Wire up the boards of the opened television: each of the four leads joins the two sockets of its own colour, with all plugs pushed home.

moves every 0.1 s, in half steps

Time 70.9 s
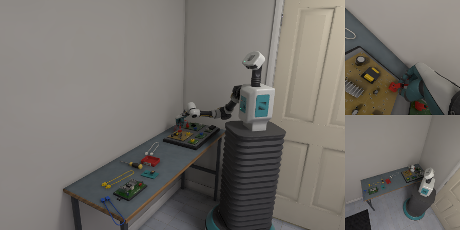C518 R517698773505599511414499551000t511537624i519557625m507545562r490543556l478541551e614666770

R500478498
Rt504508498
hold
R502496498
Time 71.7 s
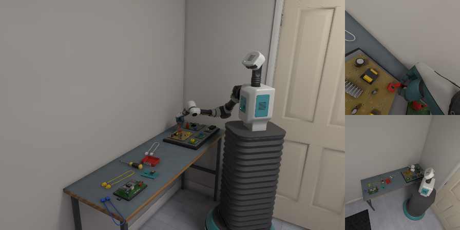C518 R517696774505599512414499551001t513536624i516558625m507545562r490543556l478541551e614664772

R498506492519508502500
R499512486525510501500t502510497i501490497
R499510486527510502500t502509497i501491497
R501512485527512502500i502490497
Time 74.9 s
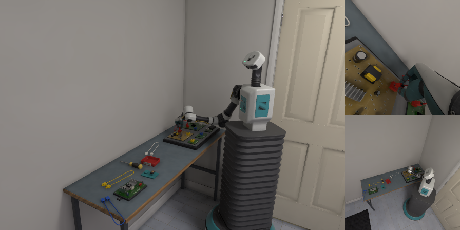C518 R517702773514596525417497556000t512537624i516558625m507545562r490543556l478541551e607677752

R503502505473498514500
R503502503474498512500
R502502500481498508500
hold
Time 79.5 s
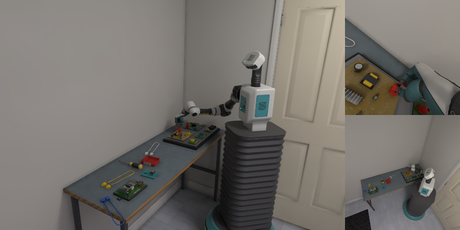C518 R515698774501600502415500552000t515536624i516558625m506544574r490540566l479539559e615661775

Rt501507498i501493498m500500499r500500499l500500499
Rt502518493i503482492m500500497r500500497l501500497
Rt502525489i504476488
Rt502521491i504479490m500500497r500500497l501501497
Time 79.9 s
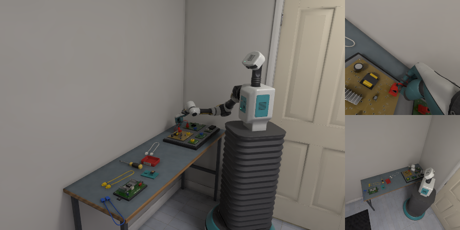C518 R515698774501600502415500552000t516543622i517554624m506544571r490540563l479539557e615661775

Rt502519491i504479489m500500497r500500497l501500498
Rt502519491i504478489m500500497l500500498
R502506498t502518492i504480491m500500497r500500497l500500498
R503512497t502516493i504482492m500500497l500500498
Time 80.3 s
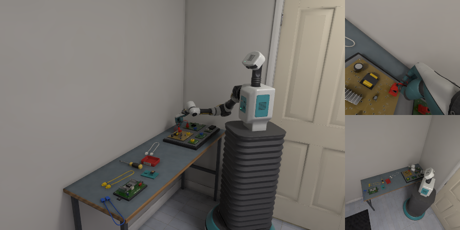C518 R515698774501600502415500552000t515544622i516554624m506544568r490540560l479540554e615661775

R512514497t502514494i503484493m500500497r500501497l500501498
R518516496t502510496i503486494m500500497l500501498
R514516497t501508497i502488495m500500497
Rt501506498i502490496r499501499l500501499
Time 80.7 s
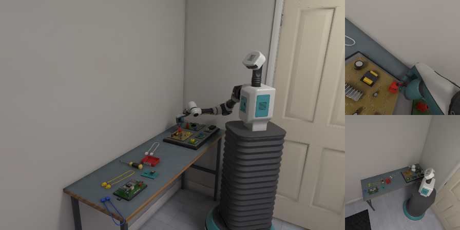C518 R517698774500600503415499552000t515544622i517553624m506544564r490541557l479541552e617659777

Rt501506498i501491497m500501498l500501499
R503516495r500501499
Rt502507498r500501499
R503510497t502505498i501493497m500500501r500501500
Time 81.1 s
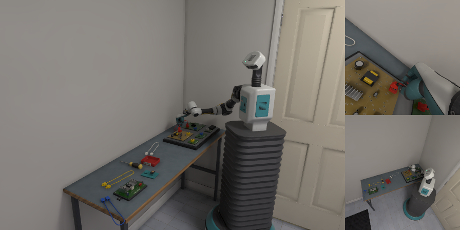C518 R517698774500600503415499552000t514543623i517553624m507545563r490542556l478541551e617659777

R504500499500500498500t501497500i500501499m500501503r500499502l500500502
R502496500502500500500t501489501i499510501m500497507r500499507l501497505
Rt500487502i498512502m500498510r500499505l500498505
Rt500488502i498512502
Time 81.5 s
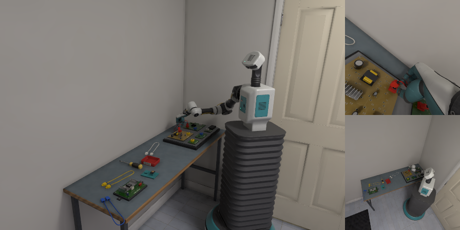C518 R517698774500600503415499552003t515534624i516560625m507543570r490541562l479539555e617658778

Rt500494501i499506501r500500502l500500502
R500494498i500502500
R500492498498500498500r500500502l501500502
R500492498r500500502
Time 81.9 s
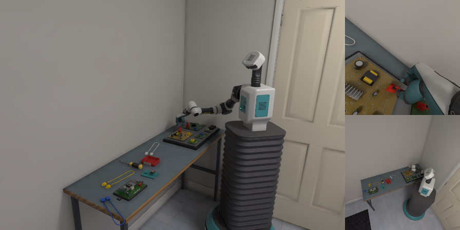C518 R517697774501600502415500552011t515528625i515565626m507543574r490541564l479539558e617658778

Rr500500502l500500502
Rl500500501
hold
hold
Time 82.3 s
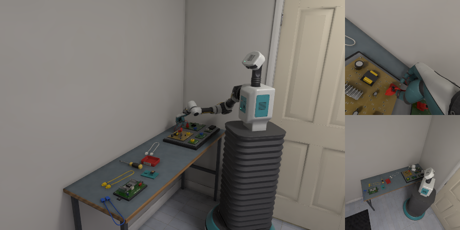C518 R517697774501600502415500552012t515528625i515566626m507543574r490541566l478539559e617657779

hold
R502502498t500501500i500499500
R502508498t500495500i500505500
R500512498t500483500i500517500
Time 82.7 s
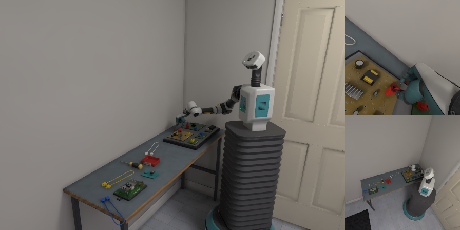C518 R517699774501600502415500552015t515526625i515568626m507543574r490541566l478539559e617658778

R500510498t500479500i500521500
R502508498
R503506497
R505504497
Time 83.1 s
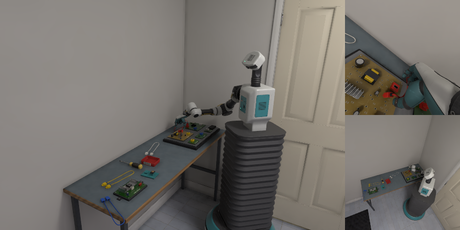C518 R517701774501600502415500552043t515507625i515586626m507543574r490541566l478539559e617660777

R505502497i500501500
R505500497
R503500497
R503498495
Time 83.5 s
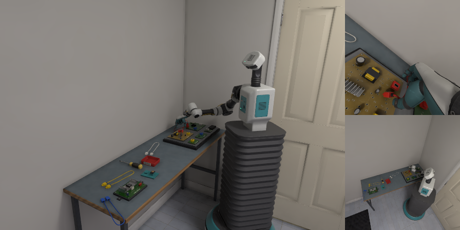C518 R518701774501600502415500552044t515507625i515587626m507543574r490541566l478539559e618660777

R505498495
hold
hold
hold
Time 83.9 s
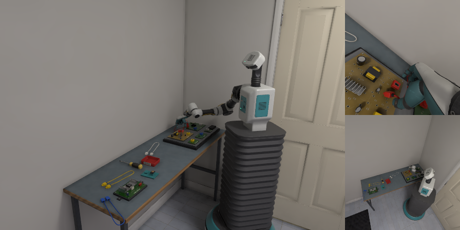C518 R519702773501600502415500552044t515507625i515587626m507543574r490541566l478539559e619659777

R505492493
R510486490
R512474489
R508462492t500504500i500495500
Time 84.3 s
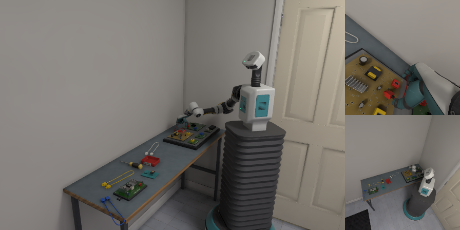C518 R521698772501600502415500552044t515507625i515587626m507543574r490541566l478539559e620657780

R507452494t500511500i500489500
R505450493i500489500
R505460493t500510500i500489500
R503470495t500508500i500495500
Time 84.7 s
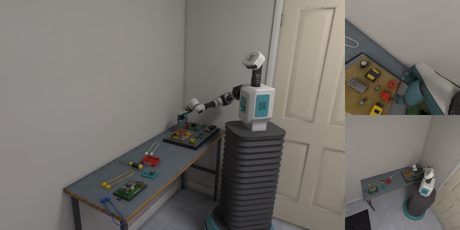C518 R522690771501600502415500552025t515518625i515574626m507543574r490541566l478539559e618641789

R501478494t500498500e471368542
R500486492500500498500t501507498i501489498m500500499r500500499l501500499e469392526
R500494492t500502499i500497499m499500500r500500501l501500500e482448510
Rt501513498i501489498m500500499r500500499l500500499
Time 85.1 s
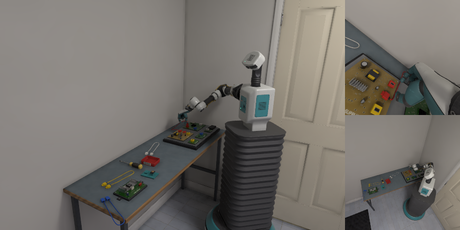C518 R522688771502600502415500552017t516523624i516566624m506543573r490541565l479539559e613622794

Rt500500501i500501500m500500501r500500501l500500501
Rt500508499i500492499m500500499r500500499l500500499
Rt499496501i499506501m500500501r500500501l500500501
Ri499506501
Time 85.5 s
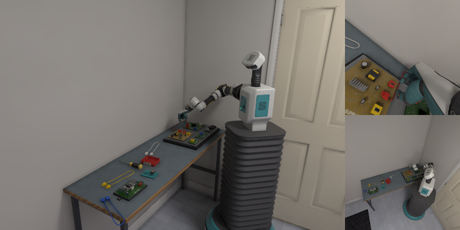C518 R522688770502600502415500552012t515527624i516565625m506543573r490541566l479539559e613622794

B502503494
B506508481
B511514465
B516520450
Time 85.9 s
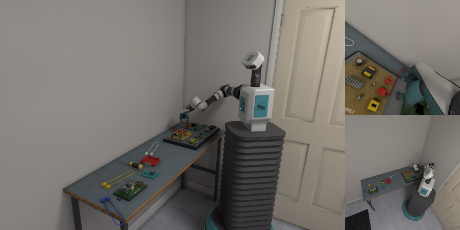C518 R527688774502600501418500558018t515524624i515570625m506543574r490541566l478539560e618622792

B520525439
B522528431
B523530427
B524530425
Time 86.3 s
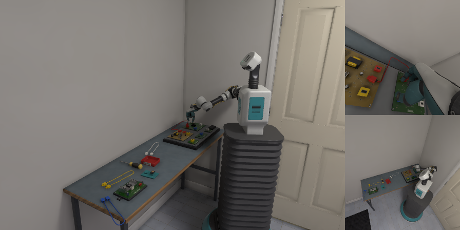C518 R543688781502600501432500573018t515524624i515570625m506543574r490541566l478539560e634622782

B523528429
B521525437
B517521447
B512515462
